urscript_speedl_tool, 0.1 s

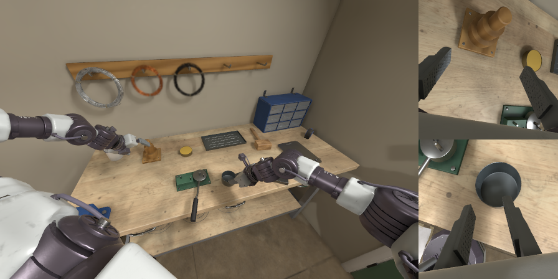R 117 572 422, -41 81 42, 71 0 70, 40. L -369 478 540, 10 78 62, 92 -31 24, 104. Camera 642, 0 61 79, 100 0 0

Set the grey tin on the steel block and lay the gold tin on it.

speedl(in_tool([0.011, -0.042, 0.055, 0.00, 0.00, 0.00]), a=5) # right
rq_move(157) # right
speedl(in_tool([-0.022, 0.086, 0.108, -0.06, 0.18, 0.59]), a=5) # left
rq_move(0) # left
